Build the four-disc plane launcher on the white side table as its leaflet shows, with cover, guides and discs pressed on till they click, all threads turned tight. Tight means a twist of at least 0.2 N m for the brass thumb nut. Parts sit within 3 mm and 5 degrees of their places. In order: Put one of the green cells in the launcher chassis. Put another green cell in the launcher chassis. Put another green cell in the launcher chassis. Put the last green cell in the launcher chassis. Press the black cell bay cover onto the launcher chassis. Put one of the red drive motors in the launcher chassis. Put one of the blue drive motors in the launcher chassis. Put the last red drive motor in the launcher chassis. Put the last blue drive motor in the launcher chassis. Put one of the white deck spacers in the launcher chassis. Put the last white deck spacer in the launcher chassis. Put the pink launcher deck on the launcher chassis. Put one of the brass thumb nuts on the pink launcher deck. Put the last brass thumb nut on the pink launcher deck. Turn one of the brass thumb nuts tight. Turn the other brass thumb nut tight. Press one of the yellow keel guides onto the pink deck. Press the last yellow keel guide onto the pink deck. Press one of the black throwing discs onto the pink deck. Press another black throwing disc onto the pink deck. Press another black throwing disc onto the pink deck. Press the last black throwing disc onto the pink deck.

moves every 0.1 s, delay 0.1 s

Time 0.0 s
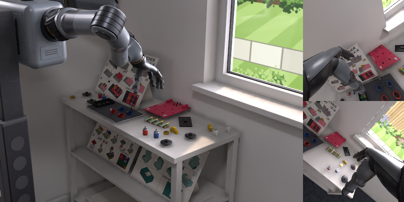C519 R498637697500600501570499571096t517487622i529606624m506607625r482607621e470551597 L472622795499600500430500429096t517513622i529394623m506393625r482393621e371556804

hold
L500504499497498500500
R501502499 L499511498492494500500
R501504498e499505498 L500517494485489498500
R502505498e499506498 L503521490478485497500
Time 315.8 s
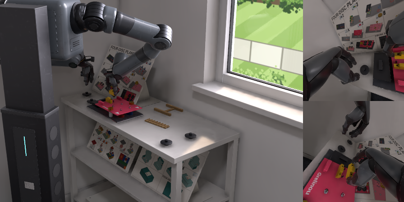C519 R450676802504599510454493588027t516516623i526574625m506545563r486542557e514587715 L417668816500600499477499403028t517475623i526431624m506430625r487459566e322622779

R500501500
hold
R500500500
hold
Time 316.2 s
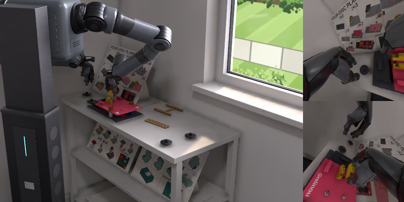C519 R450676802503599510453492588027t516516623i526574625m506545563r486542557e513588716 L418668815499600499477499403028t517475623i526431624m506430625r487459566e322622779

hold
R499500501
hold
hold
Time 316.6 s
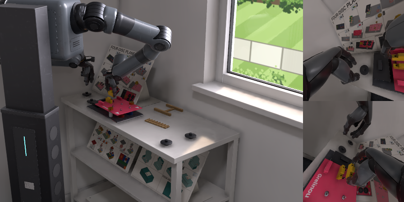C519 R450676802503599510453492588027t516516623i526574625m506545563r486542557e513588716 L418668815499600499477499403028t517475623i526431624m506430625r487459566e322622779

L499500501
hold
R500500500
R500507500500500498500
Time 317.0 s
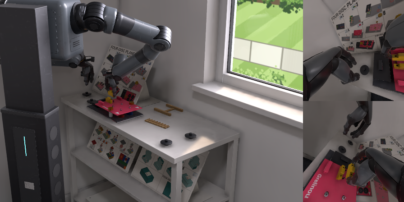C519 R450676802503599510453492588027t516516623i526574625m506545563r486542557e513588716 L417668816499600499477499403028t517475623i526431624m506430625r487459566e322622779

R501514501499500497500
R500514501
R500510501500500499500
R500508499 L501500499
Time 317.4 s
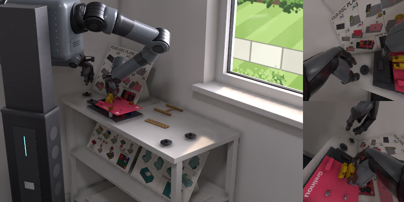C519 R450681802506599509453494588027t516516623i526574625m506545563r486542557e512591718 L417668816499600499477499403028t517475623i526431624m506430625r487459566e322622779

R501507499 L501499499
R501506499
hold
hold
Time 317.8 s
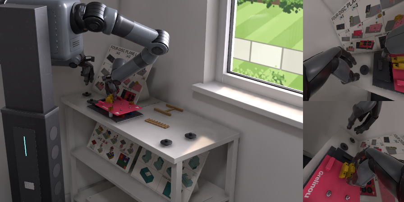C519 R450683802506599510453493588027t516516623i526574625m506545563r486542557e511593717 L418668815500600500477499403028t517475623i526431624m506430625r487459566e322622779

R502501499
R502498499 L500501501
R501500499
R500503500
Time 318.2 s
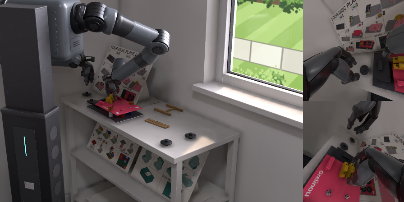C519 R450682802506599510453494588027t516516623i526574625m506545563r486542557e511592717 L418668816499600499477499403028t517475623i526431624m506430625r487459566e322622779

hold
R501502499
hold
hold
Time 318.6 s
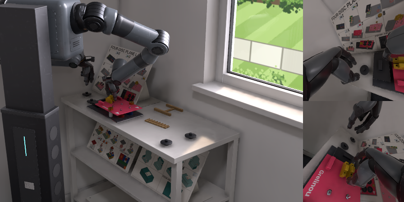C519 R450683802506599510453494588027t516516623i526574625m506545563r486542557e511593717 L418668815499600499477499403028t517475623i526431624m506430625r487459566e322622779

R501505500
R501510500
R501511500
R501510500t502520497 L501500500
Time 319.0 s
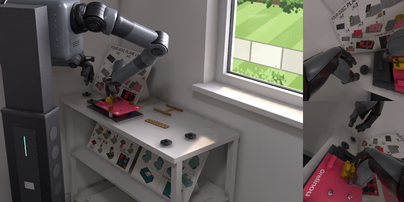C519 R450685802506599510453494588027t516516623i526573625m506545563r486542557e510594717 L417668815500600499477499403028t517475623i526431624m506430625r487459566e322622779

R501512499
R501514499
R501514500 L500501502
R501512500
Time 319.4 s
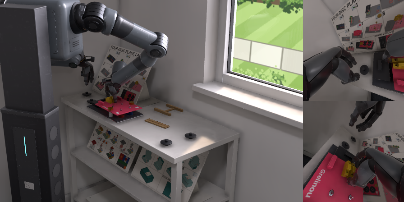C519 R450686802506599511453493588027t515516623i526573624m506545563r486542557e510595717 L418668815500600500477500403028t517475623i526431624m506430625r487459566e322622779

R502507500
R502502499
R502498500
R501496500
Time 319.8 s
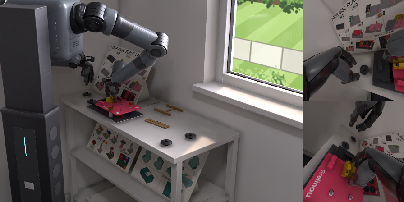C519 R450686802506599510453494588027t515516623i526573625m506545563r486542557e510595717 L417668815500600499477499403028t517475623i526431624m506430625r487459566e322622779

R501496500
R501497500 L501499499
R501497500t502519497i498479495
hold
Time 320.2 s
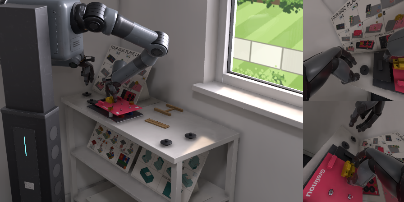C519 R450685802506599509453494588026t516517623i526574625m506545563r486542557e510594717 L418668816500600499477499403028t517475623i526431624m506430625r487459566e322622779

Rt502514498i499484497
Rt501505499i500494499
Rt500499500i500501500
Rt500499500i500501500
Rt500498500i500501500
Rt500498500i500501500
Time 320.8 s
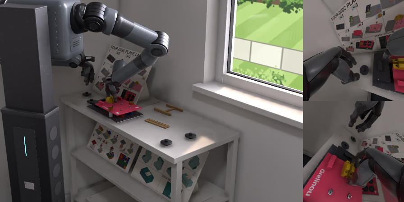C519 R451685802506599510453494588029t516515624i526577625m506545563r486542557e510594717 L418668815499600499477499403028t517475623i526431624m506430625r487459566e322622779

Rt500495500i500505500m500500502r500499502
R499500500t501494500i501507499m500499505r500499505 L499500500
Rt501496500m500498507r500499505
Ri500502500m500499508r500499506
